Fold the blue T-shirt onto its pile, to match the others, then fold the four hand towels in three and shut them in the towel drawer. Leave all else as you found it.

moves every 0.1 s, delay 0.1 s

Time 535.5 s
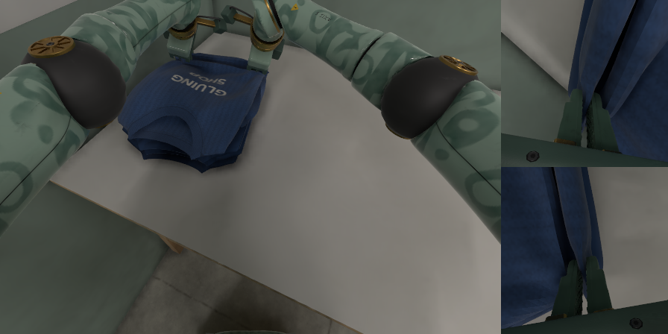C555 R499585396487583555521448583007e547543306 L453585407486582556479553418007e448537305 E500554

hold
L500500500501500500500
Le500501501
hold
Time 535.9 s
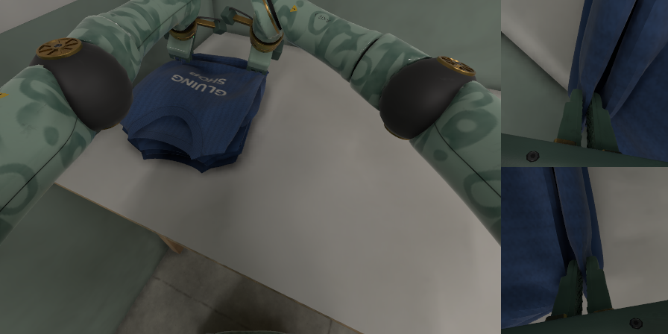C555 R499585396487582555521448583007e546543306 L453585407486581556479553418007e450538305 E500554

hold
hold
hold
R500499500500500500515 L499499500500500500515
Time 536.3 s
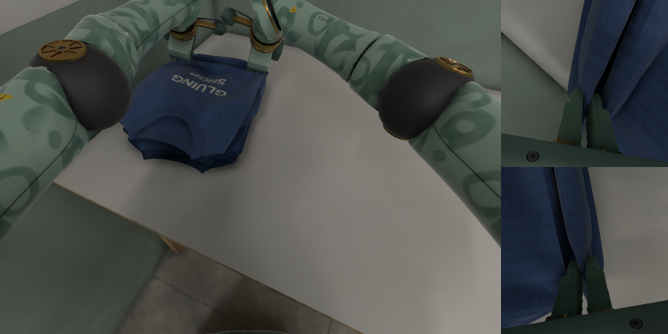C555 R499585396487582555521448583007e546543306 L453585408486581556479553418007e449538305 E500554

hold
hold
R499500499
hold
hold
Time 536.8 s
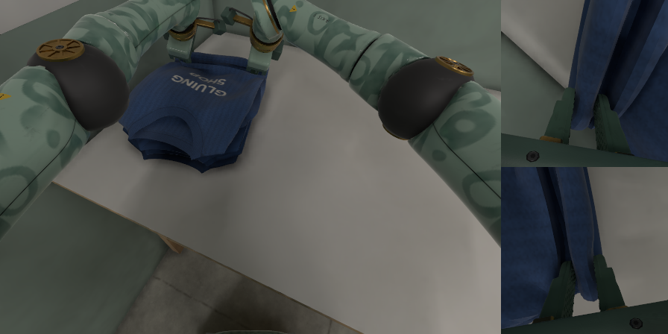C555 R499585396487582555521448583022e546543306 L453585408486581556479553418022e449538305 E500554

hold
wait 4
R501499502501500500506 L500498504503500500505e484501503
R502499505502500500500 L501498507507500499500e468501505
R502499510503500499500 L501498511511500497500e469502504
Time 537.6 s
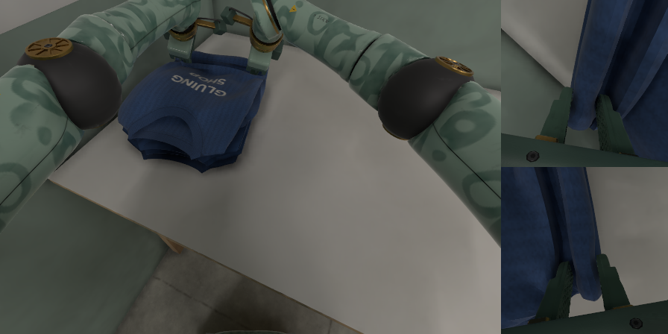C555 R499585397487582556520447582027e546543306 L453585409486580559480556419027e446538306 E500554

R504498514504500499500 L503497513513500496500e479503502
R505495515506500499500 L505495514512500497500
R505490513507500498500 L506491513510500498500
R505483506 L505483505506500499500
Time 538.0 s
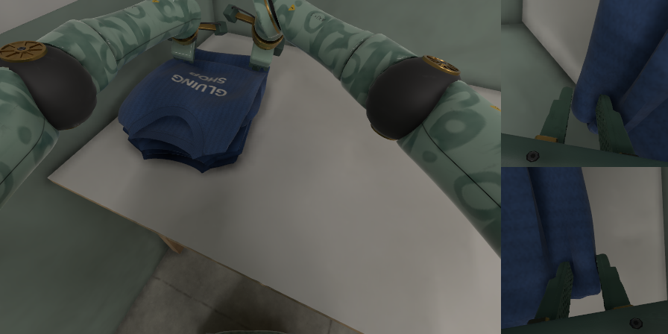C555 R501584403488578561519441579028e542542305 L455583414489569571482569430027e438539306 E500554

R505477498501500500500 L504477498
R505473493499501501500 L504473493
R506472492 L506471492500499500500
R507473491498500500500 L506472491500499501500
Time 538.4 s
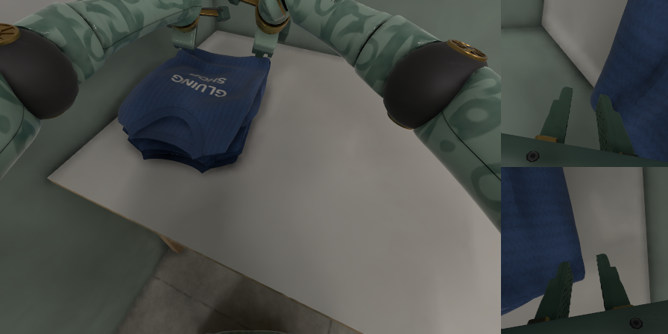C555 R503573402489577562520440578028e548537306 L457572413489567574483572432027e433533306 E500554

R507475489497500500500 L508475490
R508479488496500500500 L509479488497500501500
R510483487494500500500 L510483486493500502500
R513486484493501500500 L513485484491500502500
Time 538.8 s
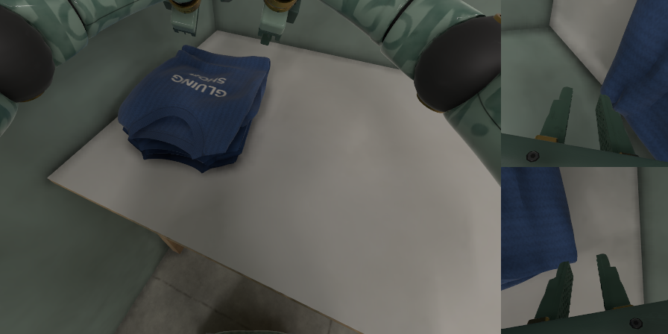C555 R506564397489580559520444580028e553533307 L460564409487569572483569430027e432529306 E500554

R513486481493501500500 L514486482491500502500
R515487481493501500500 L514487480491500502500
R516488480493501500500e521486497 L515488479491500502500
R516488479493501500500 L516488479491500502500
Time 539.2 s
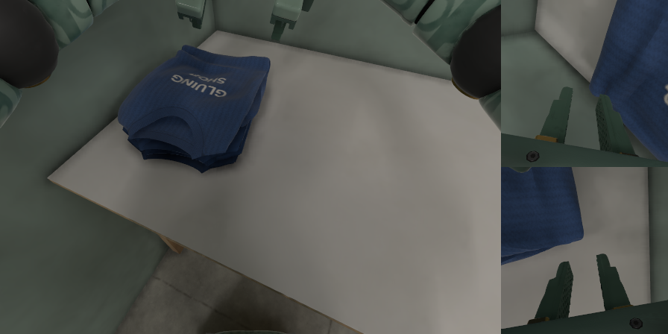C555 R512559390490586551521452585028e560528306 L466558401485577562480559422027e436524305 E500554

R515488480493501500500 L516488480492500502500
R512490484494500500500 L512489484493500502500
R508493488496500500500 L508493488495500502500
R505496494 L504497494497500501500
